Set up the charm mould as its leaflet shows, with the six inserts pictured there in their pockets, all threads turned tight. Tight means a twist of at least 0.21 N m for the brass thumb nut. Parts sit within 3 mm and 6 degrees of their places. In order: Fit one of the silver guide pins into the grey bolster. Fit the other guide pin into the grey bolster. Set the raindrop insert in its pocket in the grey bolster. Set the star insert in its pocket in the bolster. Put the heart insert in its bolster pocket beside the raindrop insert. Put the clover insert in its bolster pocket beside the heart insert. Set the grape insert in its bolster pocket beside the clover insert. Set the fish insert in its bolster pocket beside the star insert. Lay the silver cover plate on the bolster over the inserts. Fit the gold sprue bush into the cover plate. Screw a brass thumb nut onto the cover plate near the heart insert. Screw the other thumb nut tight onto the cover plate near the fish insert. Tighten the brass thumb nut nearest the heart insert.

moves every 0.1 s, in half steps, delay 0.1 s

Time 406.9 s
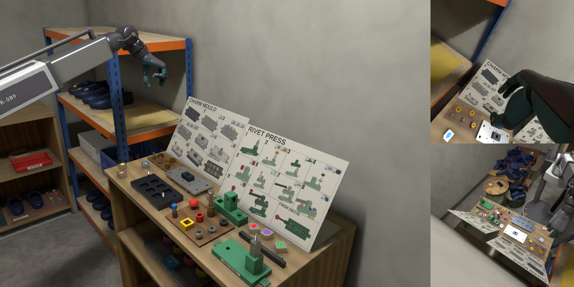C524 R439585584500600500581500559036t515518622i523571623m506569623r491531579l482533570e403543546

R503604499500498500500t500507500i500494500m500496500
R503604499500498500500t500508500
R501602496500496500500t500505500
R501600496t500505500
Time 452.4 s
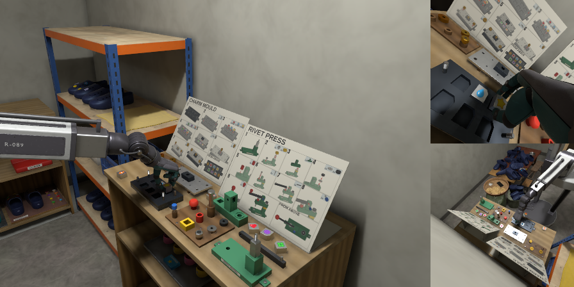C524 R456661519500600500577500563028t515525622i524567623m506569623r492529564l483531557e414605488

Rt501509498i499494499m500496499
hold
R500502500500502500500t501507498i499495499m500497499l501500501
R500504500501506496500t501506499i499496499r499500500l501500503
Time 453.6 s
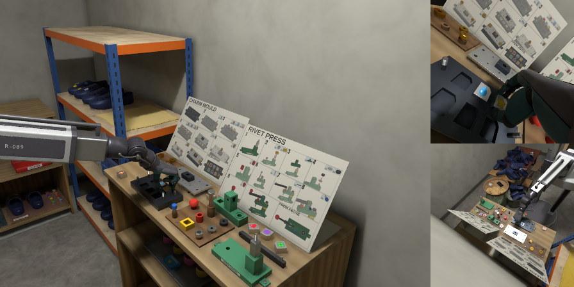C524 R456664519502600501579498561027t515526622i524568623m506569623r492529565l483531558e413609488

Rt501509498m500496499
Rt501505499i500497499m500498499r500500499
R500500500t500501500i500501500m500500501r500500501
R500498500t500499500m500501500
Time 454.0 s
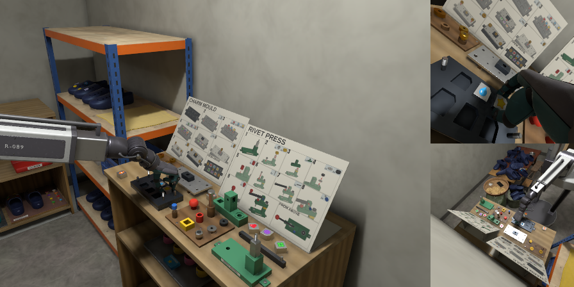C524 R456664519502600501579498561028t515525622i524568623m506569623r492529564l483531557e413609488

R502496501
R502484501t500499500i500501500m500501500
R502464501t500499500m500501500
R505438498500504500500t500497500i500505500m500503500r500500503l500500502
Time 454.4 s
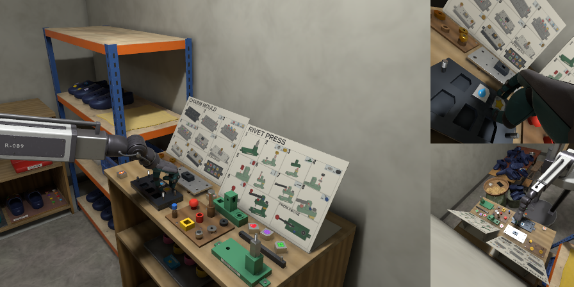C524 R456662519502600501579498561031t515524622i524570623m506571623r492529565l483531557e413608488

R508414494500510500500t500498500r499501507l501499506
R524410485500514500500i500502500l500501506
R548422470500516500500r499501505l500501505
R570444456500516500500r500501503l499502508
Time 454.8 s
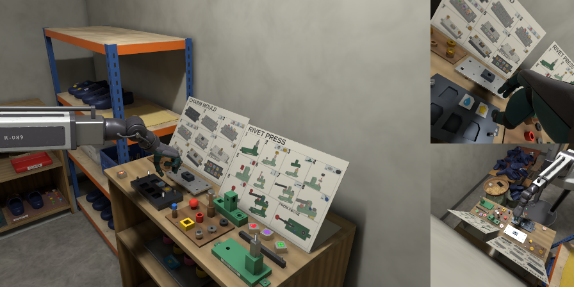C524 R461642515502600501585498553036t514522622i524573623m506573623r492530572l482531563e416591487

R584470446499516502500r500501503
R592490443499516502500r500501503l500500504
R592500443500516500500l500501502
R592500443501516498500r500500502l501501502
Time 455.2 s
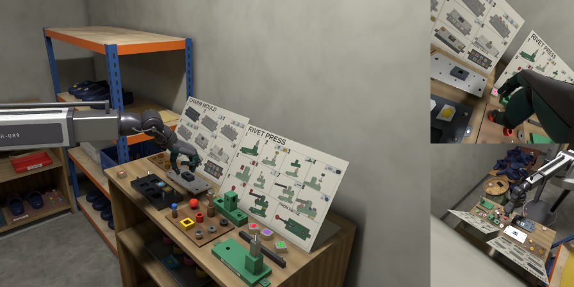C524 R478638504500600501590499544036t514522622i524573623m506573623r492531576l482532569e428587482

R592500443501516498500
R590502440498516499500
R590502440498516499500
R592502443498516499500
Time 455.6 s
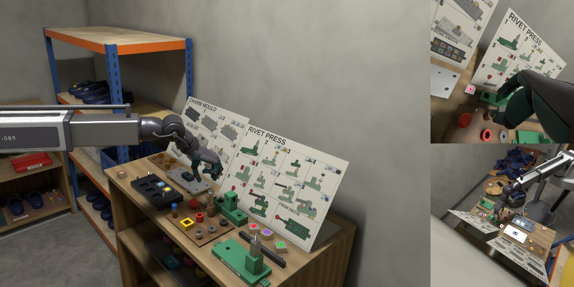C524 R497638491500600501595500533036t514522622i524573623m506573623r492532578l482532570e445587474

R592500443498516499500
R592500441501516498500
R592502443501514498500
R589514444498516499500
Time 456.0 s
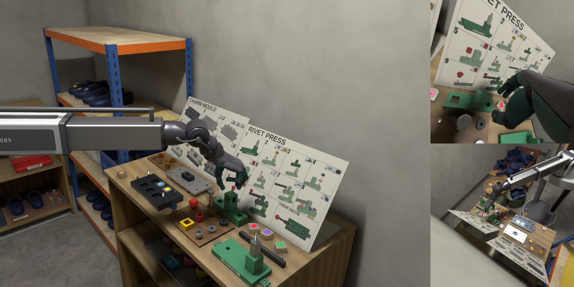C524 R520638477500600501598500520036t514522622i524573623m506573623r492532578l482532570e468587463

R584532446498516499500
R568556456499516497500
R546580471499516497500
R524588485498512499500
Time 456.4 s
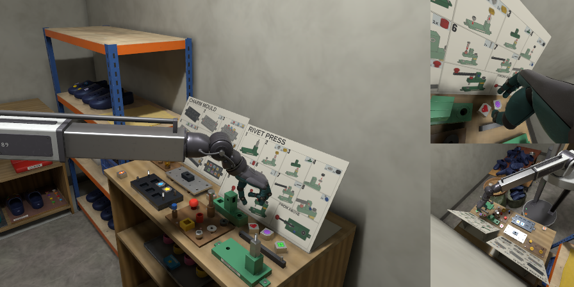C524 R534647467500600501600500509036t514522622i524573623m506573623r492532578l482532570e480593459

R508576496500506500500
R500550500501504498500
hold
R499504502498500499500
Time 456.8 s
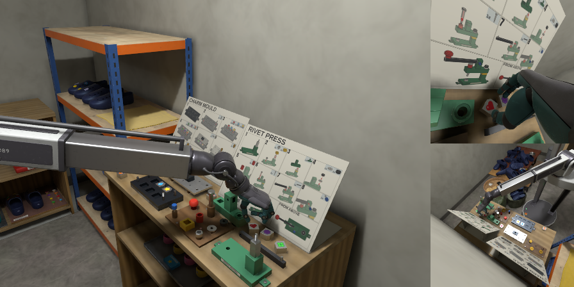C524 R536660466500600501600500504036t514522622i524573623m506573623r492532578l482532570e483607458

hold
hold
hold
R492516504
R487532506
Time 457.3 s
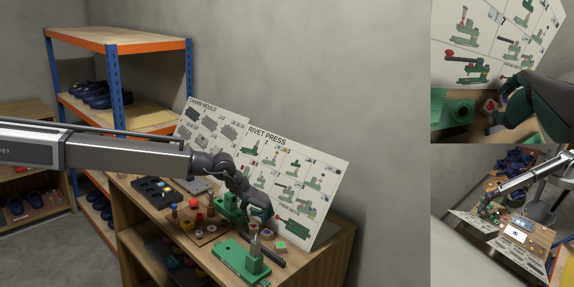C524 R536660466500600500600500504036t514522622i524573623m506573623r492532578l482532570e483607459

R490534503
R497528501
R500518500
hold
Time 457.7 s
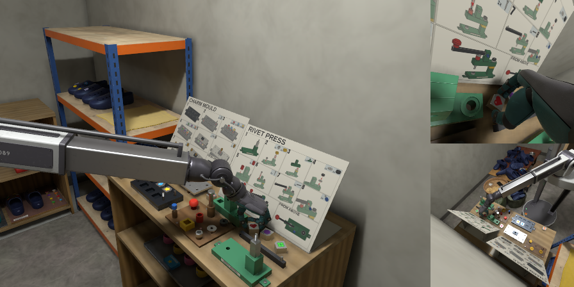C524 R534667467500600500600500504036t514522622i524573623m506573623r492532578l482532570e481613459

hold
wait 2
Rt501503500i500494500m500497500
Rt501506500m500494500
Rt501509498i499492499m500495499r500500499l500500499
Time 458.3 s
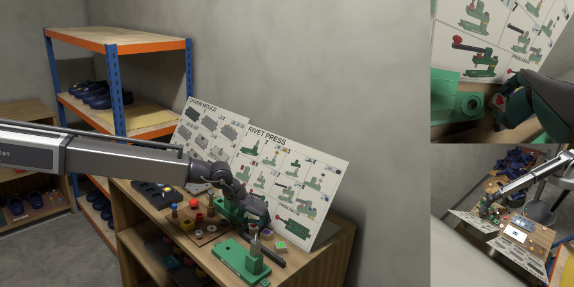C524 R534668467500600500600500504035t515522622i524572624m506573623r492532578l482532570e481614459

Rt501518495i499488498m500491497r500499496l501499497
R500496500t502521493i498487497m499490496l502499496
R500478500t502518494i499489497m499492497r500499496l502499496
R499456502500502500500t502515495i499491498m500494498r500499496l502499496
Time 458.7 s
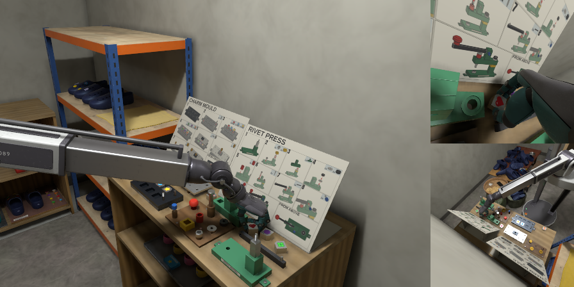C524 R534668467500600500600500504027t515526622i524567623m506569623r492531575l482532568e481613459

R499430502500504500500t502513496i499492498m500495498r500499496l501499496
R499408502500506500500t502514496i499491498m500494498r500499496l501499496
R490402511500508500500t502516495r500499496l501499496
R477406524500510500500t502518495i498489498m500492498r500499496l501500497
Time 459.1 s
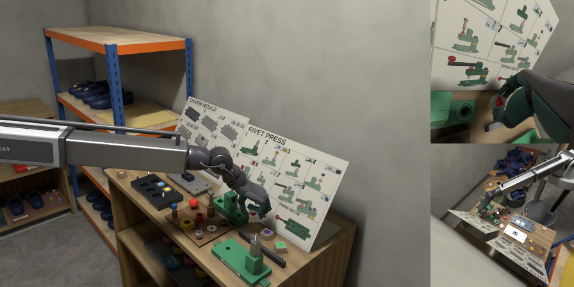C524 R534653467500600500600500502027t515526622i524568623m506569622r492530571l484530562e481601460

R459426541499510502500t502519494r500499496
R442450558499508502500m499492497r500499496l500501499
R430474567500508500500t502517495r500500496l500501499
R425490571500508500500t502514496i499491498m500494498l500501499
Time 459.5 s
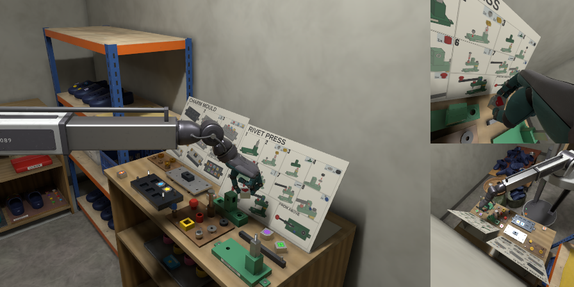C524 R523636477500600500600500494027t515526622i523568623m506568623r492528567l484530558e468586473

R426498574500508500500t502513496m500495498r499500497l500501499
R426500574499508502500i500492499m500496499
R425502571499508502500t501512497r500500498
R425500571502508501500t501513496m500495498
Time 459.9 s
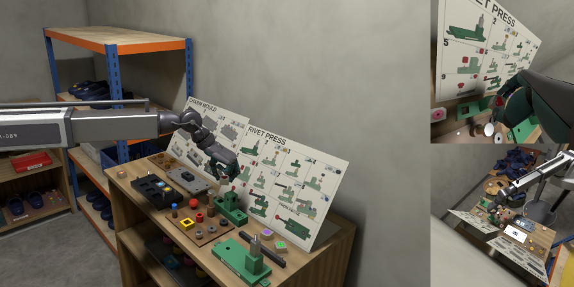C524 R508636491500600500599500488027t515526622i524568623m506569622r492528565l483531557e456585484

R424500573502508501500t501512497i499492498m500495498
R426500574499508502500t501510498i499493499m500496499
R427500572499508502500t501508498i499494499m500497499
R425500571499510502500t502509498
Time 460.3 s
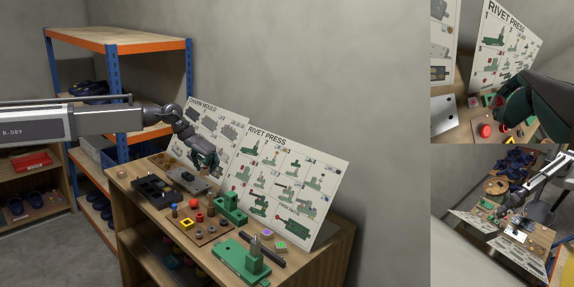C524 R491636508501600500598499481028t515526622i524568623m507569622r492529564l483531556e440585499

R425500571499510502500t502508498
R427500572502508501500i499495499r499501499l501500502
R427500572502508501500m499498500
R425500571499508502500
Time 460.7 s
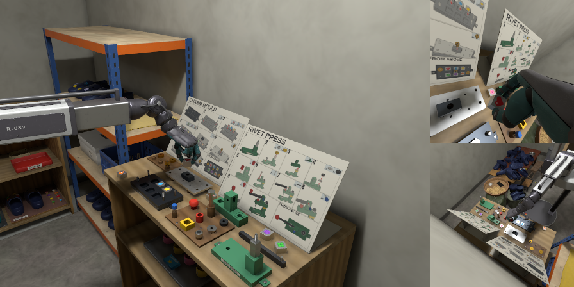C524 R474636524501600500597499474028t515525622i524568623m507569622r492529564l483531557e425585513

R425500571499508502500t501510497i499494498m500497499
R427500570501508503500i499493499m500496499l501500501
R427500570501508503500r500500498l501500500
R427500572499508502500t501515496i499490498m500494498
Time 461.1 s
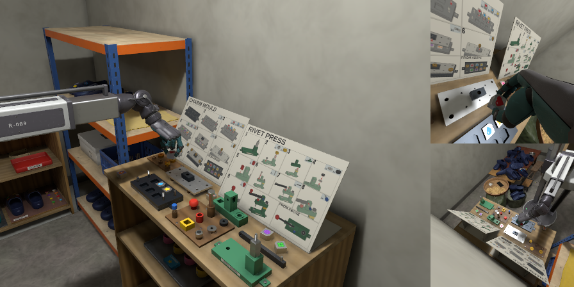C524 R457636540501600500595499468028t515526622i524568623m506569623r492529565l483531557e411585528

R427504572500508500500t501516496i499489498m500493498
R430514569502508501500t501514496i499491498m500494498
R437538561501508503500t502513496
R449562550499508502500t502512497i499493499m499496499
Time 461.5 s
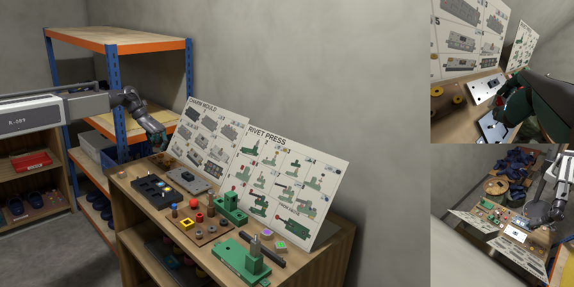C524 R441637556501600500592499462027t515526622i524568623m507569623r492529564l483531557e397587543

R470584532499508502500t502511497
R487594514501508503500
R497592503501506503500t501510498m500496499
R500580500502504501500t501508498i499494499m500497499
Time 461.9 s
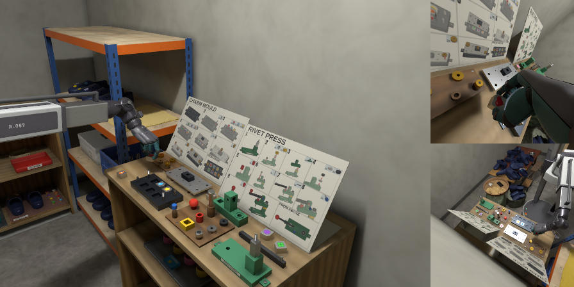C524 R433657564500600500589500455028t515526622i524568623m506569623r492529564l483531557e392605552

R503556499t501507498m500498499
R503532499t501507498i499495499r500500499l500500502
R501514498t501506499i499496499r500500501l501500503
Rt501510498i499494499
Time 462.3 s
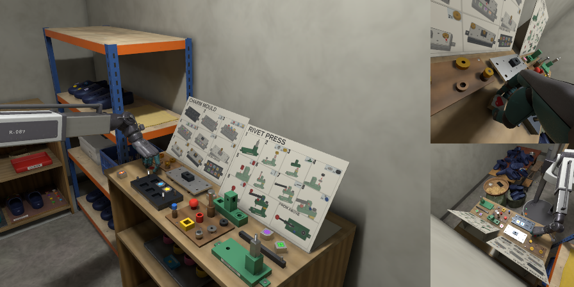C524 R433668564500600500589500454028t515525622i524568623m506569623r492529564l483531557e392613552

R503500499t502513497i499492499m500495499r499501499l501500501
Rt502516495i499490498m500494498r499500497
Rt502514496i499491498l500500499
Rt501512497i499493498m500496499
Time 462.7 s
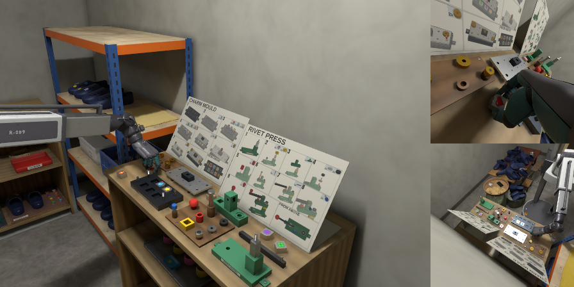C524 R432668564500600501589500454027t515526622i524568623m506569623r492529566l483531558e392613552

Rt501508498i499495499m500497499
R503498499t500503499i500498500m500499500r500501500
Rt500499500i500500501m500501500r500500501
R503496499
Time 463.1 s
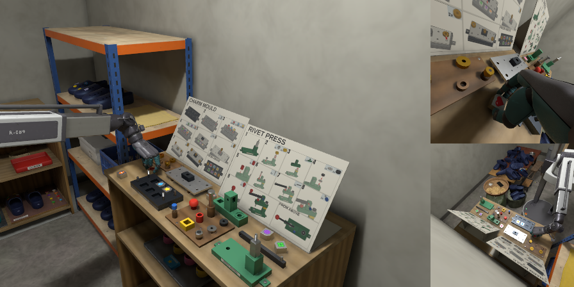C524 R433668564500600501589500454029t515525622i524569623m506569623r492529565l483531557e392613552

R501492498i500501500m500501500
R501478498500496500500t500499500m500501500
R502468501500490500500t500497500i500503500m500503500
R503472499500470500500i500505500r500500502l500500502
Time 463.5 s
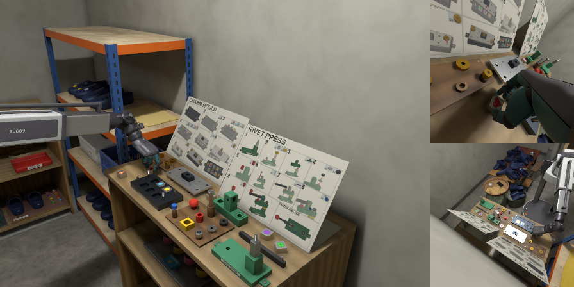C524 R433665564500600500590500456031t515524622i524570624m506571623r492529566l483531557e392611552

R503484499500450500500t500499500i500506500m500501500r500500503l500500508
R501488498500440500500i500503499r500499506l500500505
R501490498500438500500r499502508l500501508
R501490498500440500500i500498499l500501506
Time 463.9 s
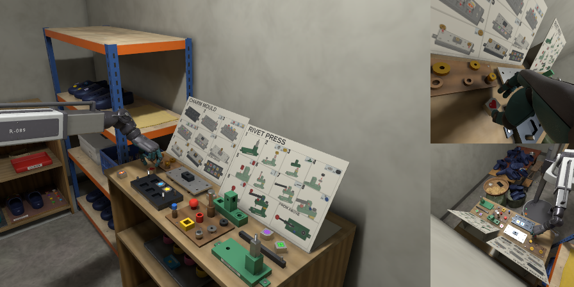C524 R432661564500600500600500492037t515522622i524575624m506573623r492528571l482531563e390607543

R503490499502440501500m500501500r500502505l500501506
R502490501502440501500r500501503
R503490499502440501500
R501492498502438501500l500501502
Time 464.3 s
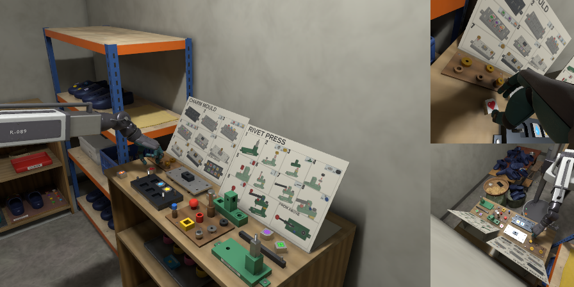C524 R432659564500600500593500537036t515522622i524573623m506573623r492531578l482532569e391604532

R500492500502438501500
R502496501500440500500
R501504503499442502500
R499514502501450503500
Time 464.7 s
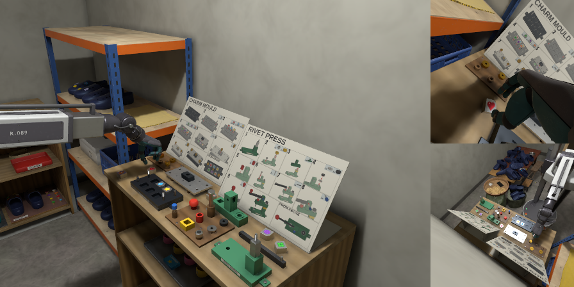C524 R432657564501600499566500575036t515522622i524573623m506573623r491531578l482532570e397603524

R502520501502460501500
R502514501502476501500
R503506499
hold
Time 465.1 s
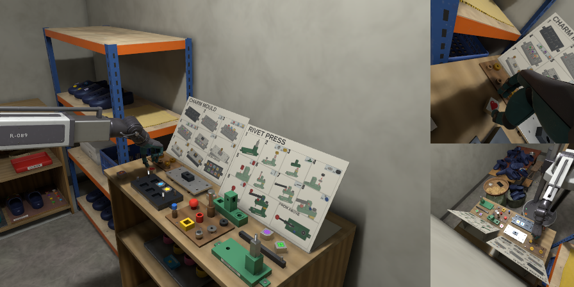C524 R432660564501600500546500589036t515522622i524573623m506574623r491531578l482532570e404606521

hold
hold
R499518497499494502500t500497500i500503500m500503500
R499534497499488502500
R499536497500492500500
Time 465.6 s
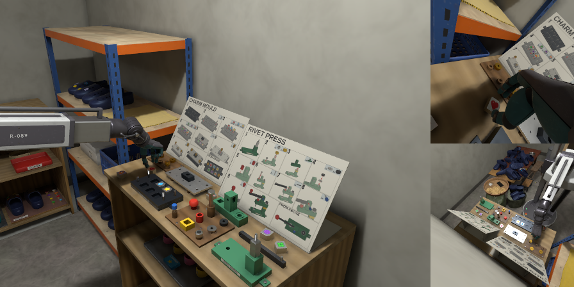C524 R432663564500600500543500590039t515521622i524575623m506575623r491531578l482532570e405609521

R499530497
R499516497
hold
hold
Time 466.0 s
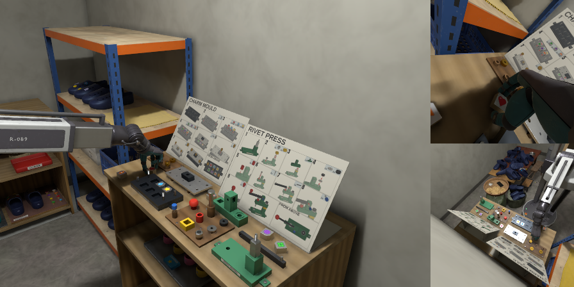C524 R431668564500600500541500591042t515519622i524576623m506576623r491531578l482532570e405612521

hold
Rt500504500i500497500m500497500
Rt500506500i500495500m500495500
Rm500495500
Rt500505500i500495500m500495500
Rt501500500i500499500m500499500
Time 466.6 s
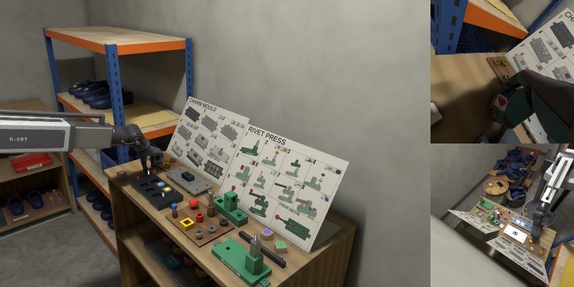C524 R431668564500600500541500591033t515524622i524572623m506572623r491531578l482532570e405612521

Rt501508498i499496500m500496499r500500498l501500499
Rt502519493i499491498m499491496r500499496l501499496
Rt503529488i498485496m499485494
R502490501t503527489r500499496l502499496
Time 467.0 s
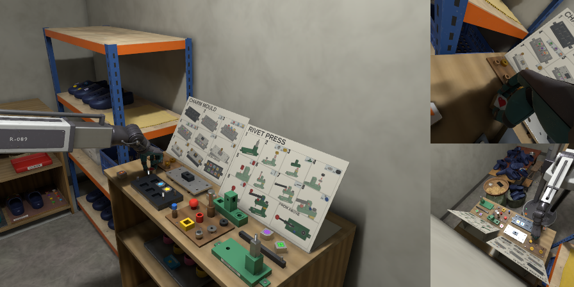C524 R431668564500600500541500591028t515527621i524570623m506570622r491531577l482532569e405612521

R503474499i498484496m500485495r500499496l502500496
R504452495500506500500r500499496l501500496
R506430489500518500500r500499496l501499496
R512424472500526500500t502526489i499485497m499486495r500499496l500499496
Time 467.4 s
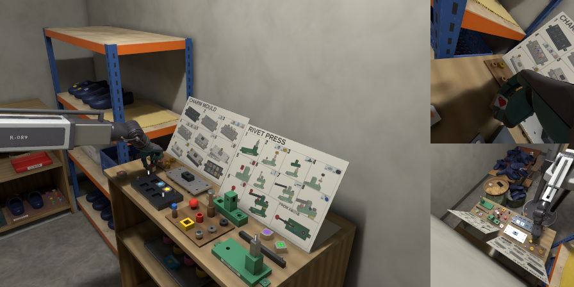C524 R432662563500600500543500590026t515528621i523569623m507569622r492530572l483531563e404607520

R520432448500530500500t502525490i499486497m499487495r500499496l500500496
R525454426500532500500t502524491i498487497m499487496r500499496
R532484414500532500500t502521492i498488497m499488496r500500496l500501498
R531516416500530500500t502519494i498489498m499489497r500500496
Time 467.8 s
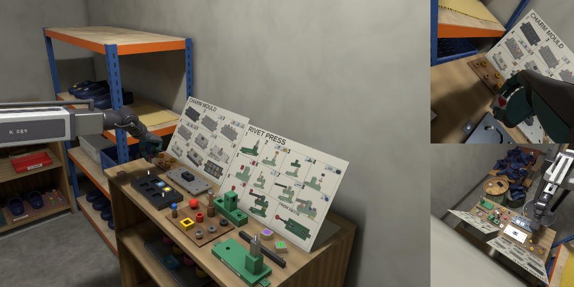C524 R435648553500600500562500579026t515528621i524569623m506569622r492528568l483531558e401595512

R526544431500528500500t501518494i499490498m500490497
R518556453498520499500t501517494m500491497r500500497
R509554480t501516495i499491498m500492497
R502538494498502499500t501515495i499492498
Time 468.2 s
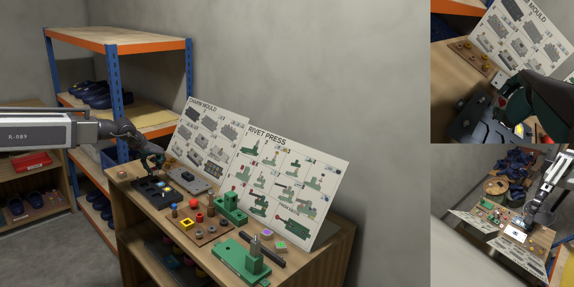C524 R440655538500600501576500565027t515527621i524569623m506569623r492528565l483531557e401601502

R501516498t501517494i499491498m500491497
Rt502520493i499490498m500490496
Rt502524491i499488497m499488495
R502500501t502526490i499487497m499487495
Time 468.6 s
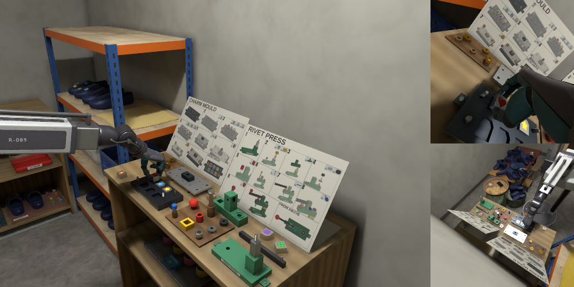C524 R440660537500600500577500564027t515527621i524569623m507569623r492528564l483531556e401605502

Rt502527490i498486497m499486495
Rt503528489i498486497
Rt503527489
Rt503525490i499487497m500487495
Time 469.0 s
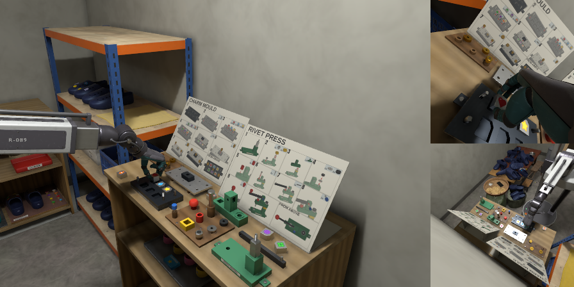C524 R440660537500600500577500564026t514528621i523569623m506569622r492528564l483531556e401605502

R502502501t503522492i499488497m500488496
R500508500503502499500t502521493i499489498m500489497
R498512499t502520493i499490498
R500512500t502519494m500490497
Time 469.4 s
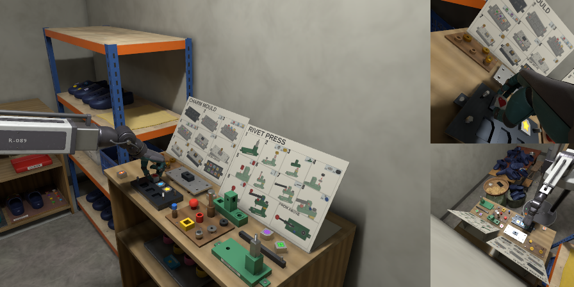C524 R440662537501600501577499564027t514528622i524569623m506569623r492528564l483531556e401606502

R503512499t502517495i499491499
R503514499t502515495i499492498m499491497
R502512501t501515496i499493499m499493498
Rt501512497i499494499m500494498
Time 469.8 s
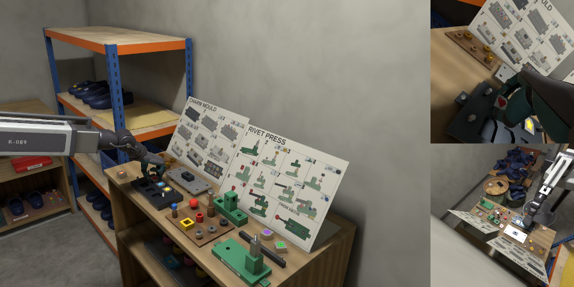C524 R440664537501600501577499564027t514527622i524569623m506569623r492528564l483531556e401608502

Rt501513496m500493498
hold
Rt501512497m500494498
Rt501506498i500497499m500497499r500500499
Rt500500501i500499500m500499500r500500499
R501498498t500499500i500501500m500501500r499500500
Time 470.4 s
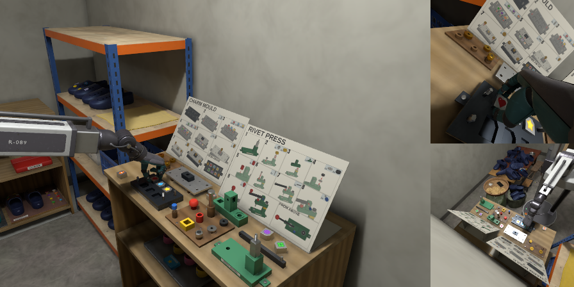C524 R440665537501600501577499564028t514526622i524569623m506570623r492528564l483531556e401609502

R501496498r499500500
R502486501t500500499i500501500m500501500r500500499
R502470501t500499500i500501500m500501500r501500500l500500501
R502448501t500497500i500503500m500503500r500500503l500500503
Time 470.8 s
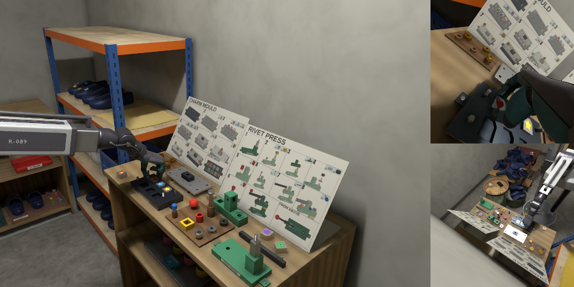C524 R440662537501600501577499564031t514525622i524571623m506571623r492528565l483531556e400607502

R503426499m500502500l500500505
R503412499r499502506l500500506
R502406501t501499500r500501506l500501509
R502410501r500501504l500500505
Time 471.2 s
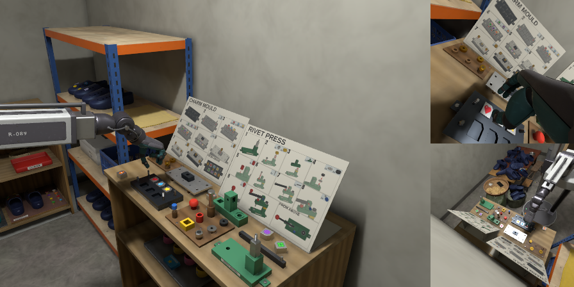C524 R440645537501600501577498564036t514522622i524573623m507573623r492529570l482531562e400595502

R502424501r500501503
R503450499r500501503l500501502
R503478499
Rr500501503l500501502
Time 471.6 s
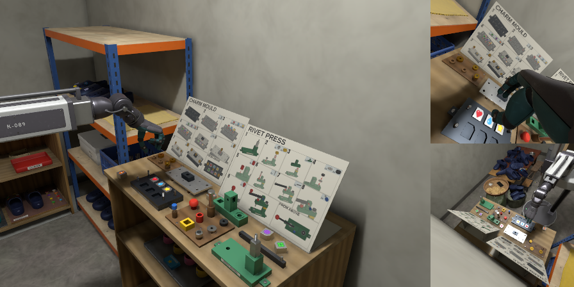C524 R440631537501600501577499564036t515522622i524573623m507573623r492531576l482532567e400582502

Rl500500504
hold
B504499500
B515496500
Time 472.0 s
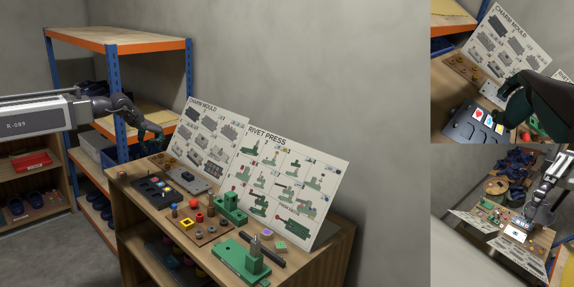C524 R440630537501600501577498564036t515522622i524573623m507573623r492531578l482532570e401581502

B530492500
B540489500
B543488500
B540489500
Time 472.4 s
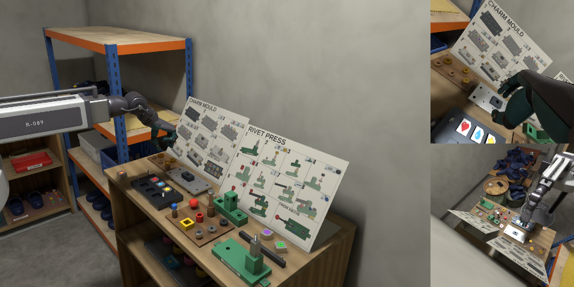C524 R455631542501600501577499564036t515522622i524573623m507573623r492531578l482532570e412582506

B530492500
B515496500
hold
hold
